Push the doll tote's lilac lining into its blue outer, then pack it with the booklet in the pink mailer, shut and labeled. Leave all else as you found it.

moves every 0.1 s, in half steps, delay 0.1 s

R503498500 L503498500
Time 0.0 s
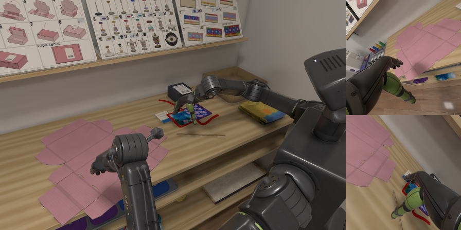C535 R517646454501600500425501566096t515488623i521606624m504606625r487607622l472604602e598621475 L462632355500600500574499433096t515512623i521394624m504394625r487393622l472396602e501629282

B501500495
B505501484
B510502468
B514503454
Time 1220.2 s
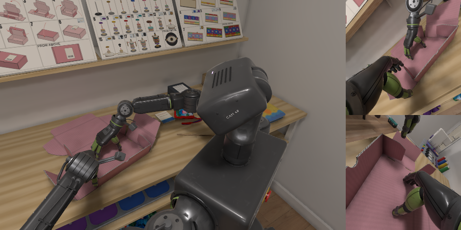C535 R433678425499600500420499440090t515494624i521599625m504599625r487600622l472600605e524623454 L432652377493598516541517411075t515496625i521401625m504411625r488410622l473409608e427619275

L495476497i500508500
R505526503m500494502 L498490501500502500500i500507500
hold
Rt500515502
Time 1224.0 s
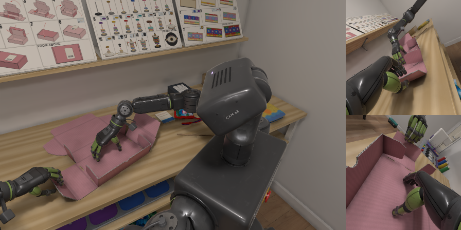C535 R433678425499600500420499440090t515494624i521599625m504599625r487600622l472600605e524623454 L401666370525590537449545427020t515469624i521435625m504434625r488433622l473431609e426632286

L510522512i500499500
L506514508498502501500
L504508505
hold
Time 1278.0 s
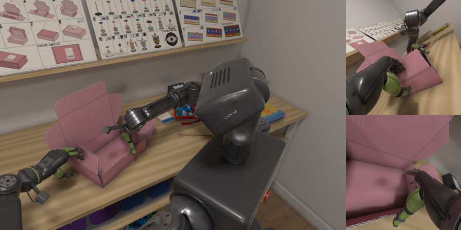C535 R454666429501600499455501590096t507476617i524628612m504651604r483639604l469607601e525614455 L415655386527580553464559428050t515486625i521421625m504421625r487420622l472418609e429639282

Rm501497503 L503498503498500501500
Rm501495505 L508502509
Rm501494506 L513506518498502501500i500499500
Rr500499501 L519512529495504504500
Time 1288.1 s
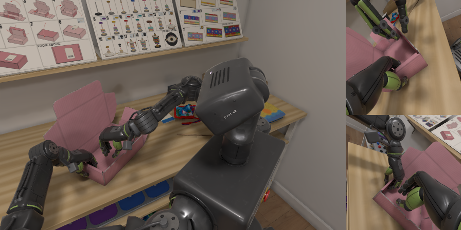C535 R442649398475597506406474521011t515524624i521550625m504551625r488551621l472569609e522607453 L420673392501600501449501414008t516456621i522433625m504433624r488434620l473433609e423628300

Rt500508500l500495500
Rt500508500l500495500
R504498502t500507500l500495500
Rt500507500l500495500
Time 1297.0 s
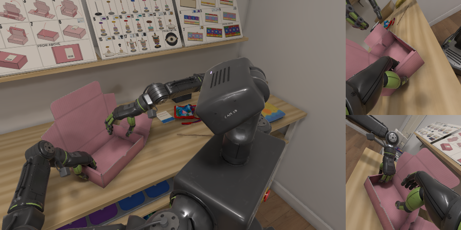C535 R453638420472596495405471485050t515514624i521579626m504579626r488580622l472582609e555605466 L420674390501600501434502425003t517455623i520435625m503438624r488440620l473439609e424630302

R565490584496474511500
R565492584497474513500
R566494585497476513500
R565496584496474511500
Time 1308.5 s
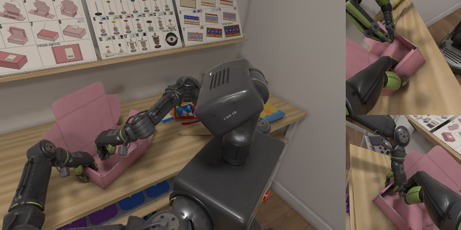C535 R440649392475597506406474523000t515541624i521551626m504550625r488551622l472553610e517606449 L421674389500600501431500428003t518458623i524438624m504442624r487445621l472440609e424629303

hold
Lr501506498
Rt500503499i500497499m500499500
hold
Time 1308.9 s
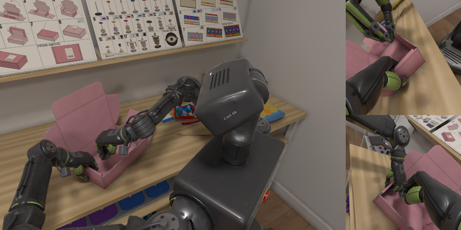C535 R440649393475597506406474523000t515541624i521551626m504550625r488551622l472553610e517606449 L421674390500600500431500428002t518458623i523438624m504442624r488445620l472440609e424629303

R499500496 Lt498471484r500504498
R494506484500496500500
R491514474500494500500
R487522466500494500500i499497499
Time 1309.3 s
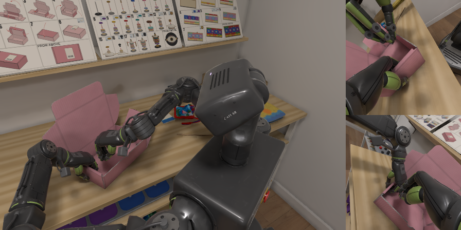C535 R439650391475597506406474521000t515541624i522551626m504549625r488551622l472553610e515607448 L421674390500600500431500428002t517458623i523438624m504442624r488445620l472440609e424629303

R487528469498494501500
R492530481
R498526491
R500520497 Lr501505498
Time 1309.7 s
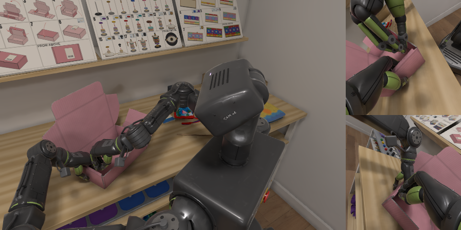C535 R436657385474597505405474518000t515541624i521551626m504549625r488551622l472553610e512612445 L421674389500600500431500428002t517458623i523438624m504442624r488445620l472440609e424629303

R500518500
R501518502e500504500
R503522503i500499500
R503524503t501503499
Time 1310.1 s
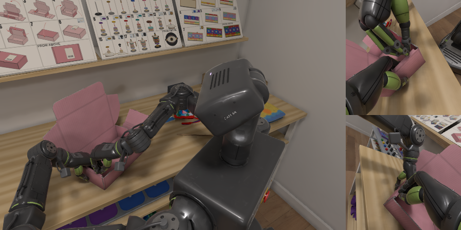C535 R436659385473596504406473518000t514540624i521549625m504549625r488551622l472553610e512613445 L421675389500600500431500428003t517458623i523438624m504442624r488445620l472440609e424629303

R503526503
hold
Ri501501500
Rt501504498
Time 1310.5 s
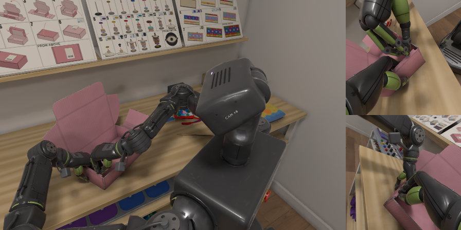C535 R436659385472596504406472518000t514539624i521548625m504549625r488551622l472553610e512613445 L421675389500600500431500428003t517458623i523438624m504442624r488445620l472440609e424629303

Lm500512495r501506497
Lt497476488i497518492m500510496r501505497
Lt495483492i497514494m501508496
Lt496486494i499511495m501507497
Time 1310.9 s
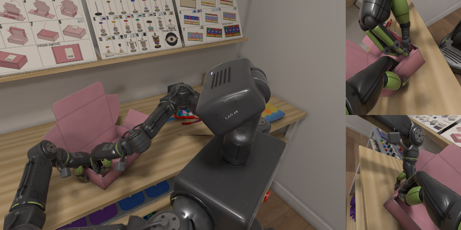C535 R436659385472596504406472518000t514539624i521548625m504549625r488551622l472553610e512613445 L421675389500600500431500428003t516459623i520439624m503442625r488446620l472440609e424629303

Ri500501500 Lt497488495i500509496m501506497r500503498
Lt497488496i500507498m501505498r500502499
Lt497489496m501504498r500501500
Lt497490496i500506498
R504526502i500501501 Li500505498m500503498r500501500
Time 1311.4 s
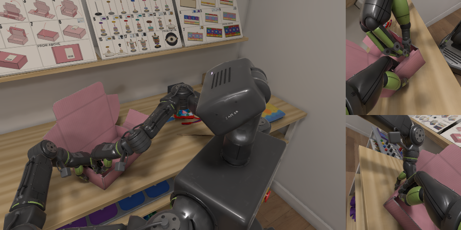C535 R436659385472596504406472518000t514539623i521549624m504549625r488551622l472553610e512613445 L422675389500600500431500428004t516460624i520439624m504443625r488446620l472440609e424629303

Lt497491496
Lt497490496m500504498l500501500
Lt498490497
Ll500501500
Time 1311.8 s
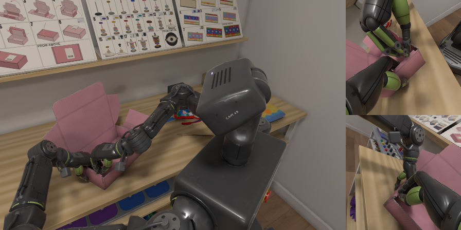C535 R436659385472596504406472518000t514539624i521548625m504549625r488551622l472553610e512613445 L422675389500600500431500428005t516460624i520439624m504442624r488445620l473441609e424629303

hold
Rt500503499 Lm500504499
hold
hold
Lt497490496l500501500
L498494501
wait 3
Lt498492497i501504499
Lt498493498r500501500
Lt498494498i501503500r500500499
Li500502500m500503499r500500499
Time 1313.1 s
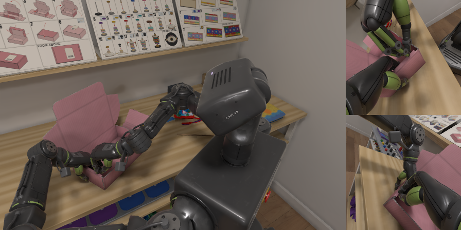C535 R436659385472596504406472518000t514539624i521548625m504549625r488551622l472553610e512613445 L421674390500600500431501428005t516461624i521438624m504442625r488445620l473442609e424629303

Lt498494498r500499500
Lt498495498r500498501
Lr500497502
Lm500504498
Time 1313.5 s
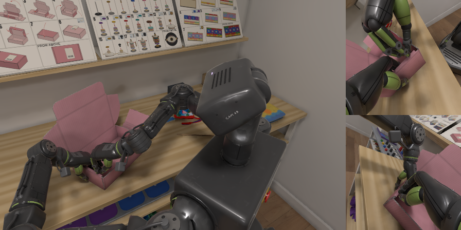C535 R436659385472596504406472518000t514539624i521548625m504549625r488551622l472553610e512613445 L421674389500600501431501428006t516461624i521438625m504442626r488444620l473442609e424629303

hold
Lr500501500
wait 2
Lt499497499i500501499m500502499
Rt501503499 Lt501500500i500501500m500501500r500499500
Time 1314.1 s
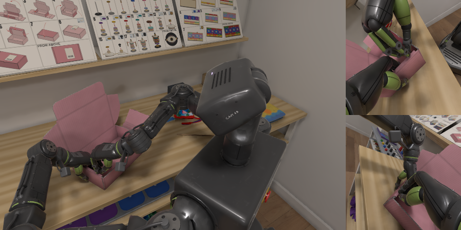C535 R436659385472596504406472518000t514539624i521548625m504549625r488551622l472553610e512613445 L421674390500600501431501428006t515461624i521438625m504442625r488443621l473442609e424629303

Lt500502500i500498500m500498500r500497500l500498500
Lt500504500i500496500m500496500r500495500l500495500
Lt499511500i500491500m500490499r500490500l501492500
Lm500492500l500492500
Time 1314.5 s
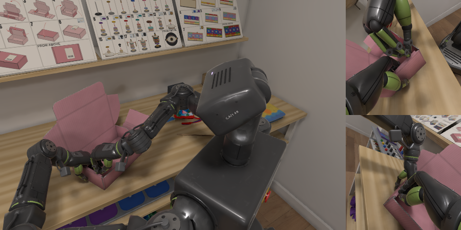C535 R436659385472596504406472518000t514539623i521549625m504549625r488551622l472553610e512613445 L421674390500600501431501428012t516464624i521435625m504439625r488439621l473439609e424629303

Li500498501l500493500
Li500503500m500499500l499496500
hold
Lt500501500i500502500
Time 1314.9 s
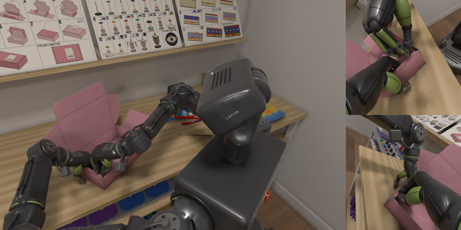C535 R436659385472596504406472518000t514539623i521549625m504549625r488551622l472553610e512613445 L421674390500600501431501428026t515473624i521432625m504432625r488432621l473430609e424629303

hold
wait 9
L500502500
Rt501504499
hold
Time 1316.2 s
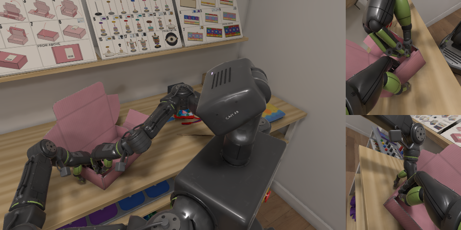C535 R436659385472596504406472518000t514539623i521549625m504549625r488551622l472553610e512613445 L421674390500600501431501428026t515474624i521433625m504432625r488432621l472430609e424629303

hold
R503520500
R503516500
R501508502
R503498503
R506488508
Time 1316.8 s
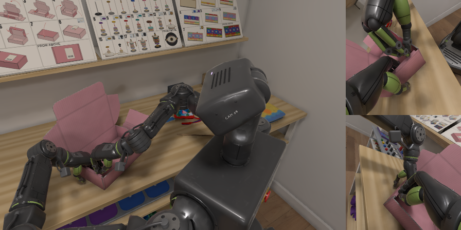C535 R436659385473596504406473518000t514539623i521549625m504549625r488551622l472553610e512613445 L421674390500600500431501428026t515474624i521433625m504432625r488432621l472430609e424629303

R512482514502500499500
R516476523i500499499 L503498500
R523478530
R524480535
